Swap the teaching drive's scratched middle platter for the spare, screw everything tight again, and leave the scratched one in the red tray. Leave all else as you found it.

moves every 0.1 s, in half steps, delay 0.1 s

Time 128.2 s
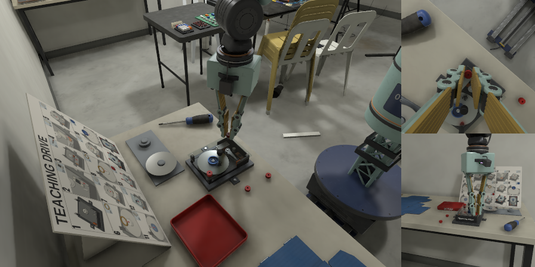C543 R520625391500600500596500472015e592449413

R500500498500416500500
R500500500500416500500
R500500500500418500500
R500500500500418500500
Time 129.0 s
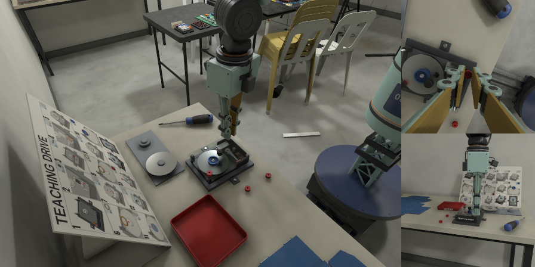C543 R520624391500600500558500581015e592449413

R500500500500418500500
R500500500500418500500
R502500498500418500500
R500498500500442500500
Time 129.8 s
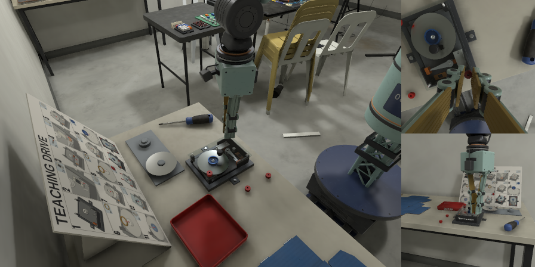C543 R520624391500600500490500599015e593448413

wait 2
R505486492500514500500
R509466483500532500500
R516466467500550500500
R524484452500564500500
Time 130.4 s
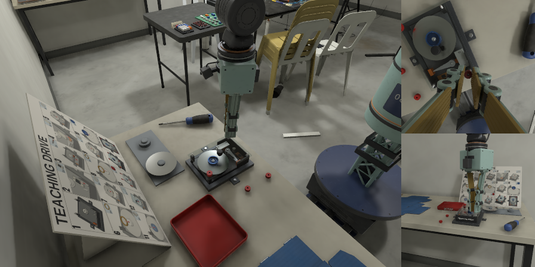C543 R522619388500600500506500600015e596445412

R528500444500572498500
R528500444500572498500
R526500448498572500500
R526500450498574500500
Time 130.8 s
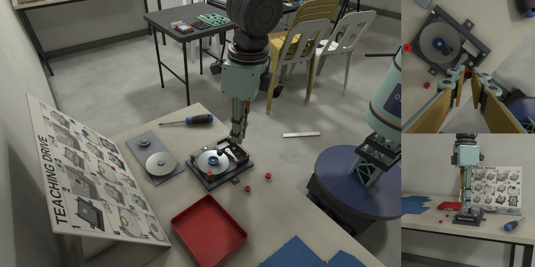C543 R527618377500600500555500584015e600444404

R526500450498576500500
R526502450498576498500
R526504452500574498500
R524510452500574500500
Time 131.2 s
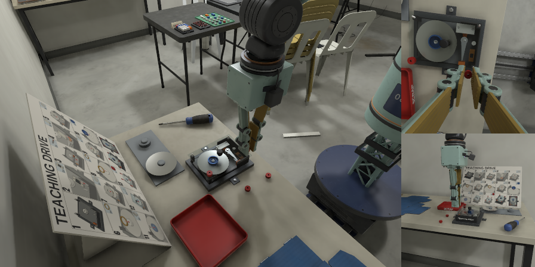C543 R533618366500600500591500542015e603444397

R524520452498574500500
R523532458498574500500
R519546465498576500500
R514554473498574500500
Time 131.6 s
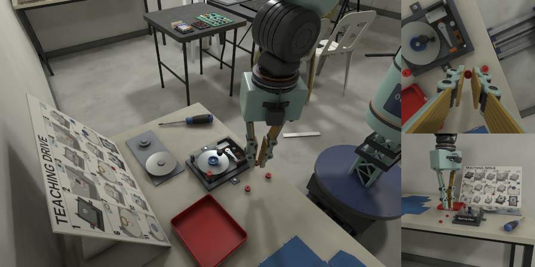C543 R538624357500600501599500488015e603448390

R507558484498560500500
R504552494498542500500
R502536498498522502500
R500520498
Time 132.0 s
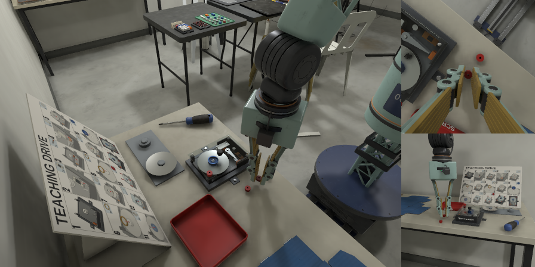C543 R539636353500600500586500450015e599455387

R500506500
R500502500500500500513
hold
hold
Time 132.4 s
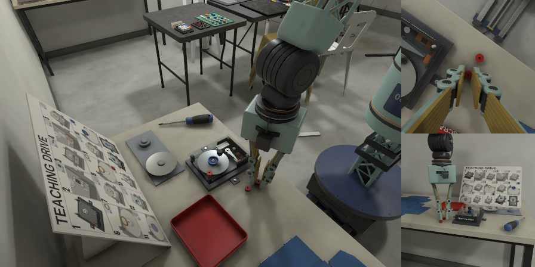C543 R539637353500600500586500449018e599455386

hold
hold
hold
R498496500500502500500
R498474500500516500500
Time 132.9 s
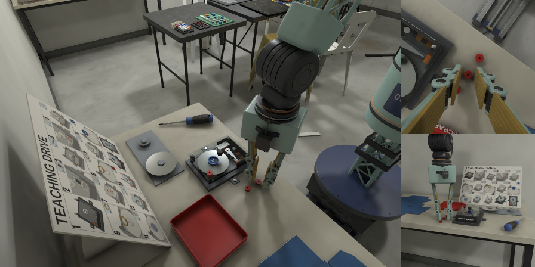C543 R539636353500600500586500449028e599455386

R496450500500532500503
R490438499500556500500
R480444501500576498500
R468454500500586498500
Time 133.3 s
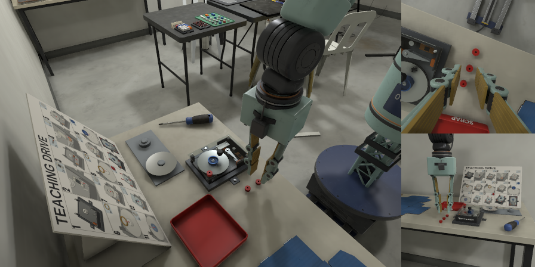C543 R537625353499600500560500420031e602449389

R460464501500586498500
R452478499500586500500
R450490498500586500500
R448496498500586500500
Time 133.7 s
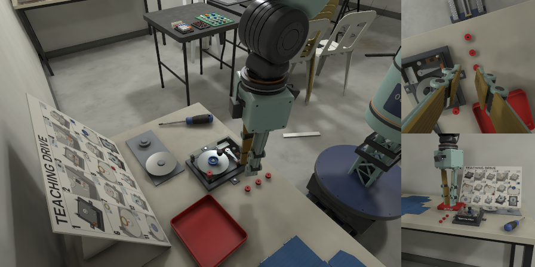C543 R526619353501600500492500400031e600450391

R446498498500586500500
R446500500500586502500
R446502500500586502500
R442500500500584502500
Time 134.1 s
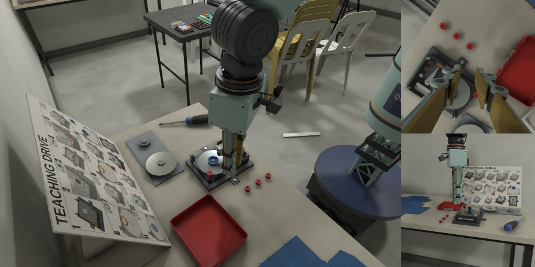C543 R515619353501600500434501425031e595456392

R440502498500582502500
R448506498500566502500
R460510499500546504500
R478508500500522504500
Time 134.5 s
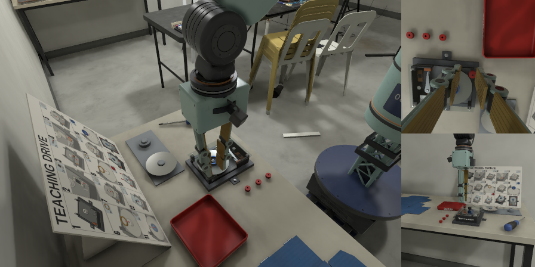C543 R505620353501600500410501457031e589464392

hold
R500500500
R500500500500500502500
hold
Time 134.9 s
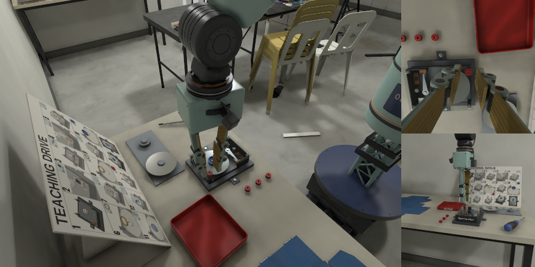C543 R504621353500600500408500460031e589464392

hold
R500512500
R500524500
R500526500
R500516500
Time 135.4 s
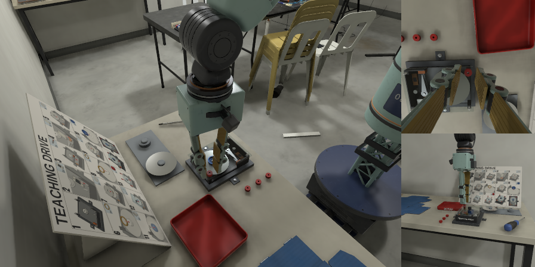C543 R504624353500600500408500460031e588466392

R500506500
hold
hold
R500498500500500500477
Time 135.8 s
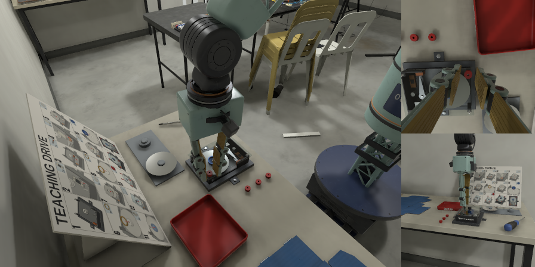C543 R504625353500600500408500460031e588467392

hold
hold
hold
hold
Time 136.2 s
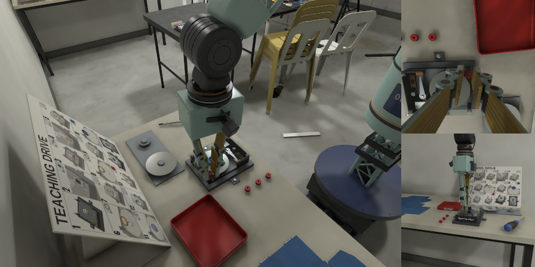C543 R504625353500600500408500460015e588466392

hold
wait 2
R500500500500466500500
R500500500500432500500
R500500500500418500500
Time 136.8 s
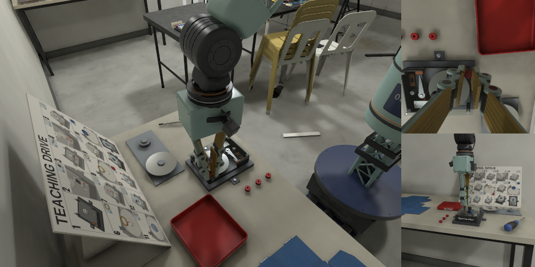C543 R504625353500600500416500445015e588466392

R500500500500418500500
R500500500500418500500
R500500500500418500500
R500500500500418500500
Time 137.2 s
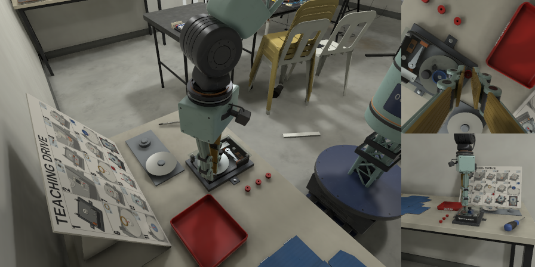C543 R504625353500600500470500405015e588466392

R500500500500418500500
R500500500500418500500
R500500500500418500500
R500500500500418500500
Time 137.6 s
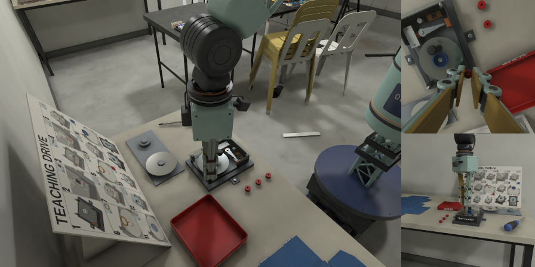C543 R504625353500600500523500403015e588466392

R500500500500418500500
R500500500500418500500
R500500500500418500500
R500500500500420500500
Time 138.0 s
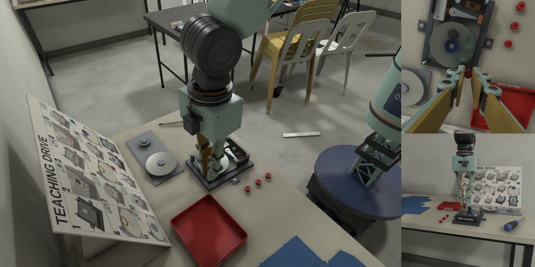C543 R504625353500600500575500433015e588466392

R500500500500418500500
R500500500500418500500
R500500500500418500500
R500500500500418500500
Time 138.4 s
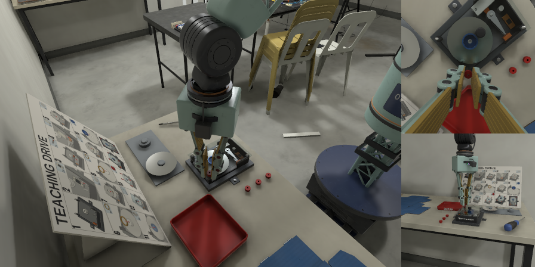C543 R504625353500600500600500495015e588466392

R500502500500418500500
R500502500500418500500
R500502500500418500500
R500502500500418500500
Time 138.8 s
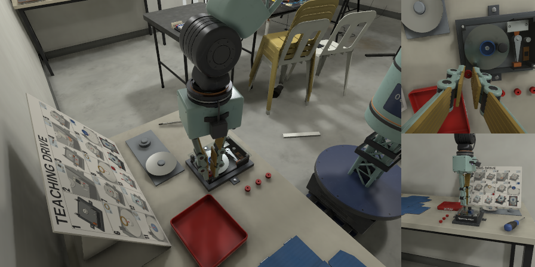C543 R504625353500600500588500547015e588466392

R500502500500418500500
R500502500500418500500
R500502500500418500500
R500502500500420500500
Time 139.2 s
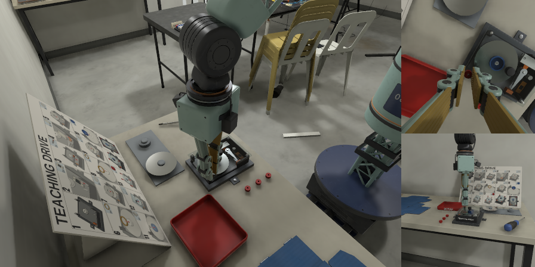C543 R504625353500600500545500589015e588467392

R500502500500420500500
R500502500500418500500
R500502500500430500500
R500502500500462500500
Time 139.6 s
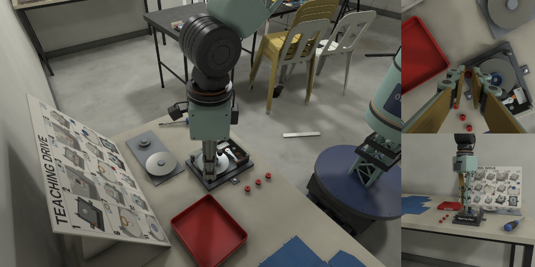C543 R504625353500600500487500599015e588467392

hold
hold
R500502500500500500510
R500502500500500500508
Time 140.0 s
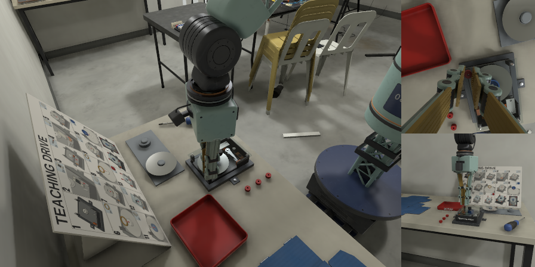C543 R504625353500600500477500597015e588467392

hold
hold
R500498500500504500500
R500498500500528500500
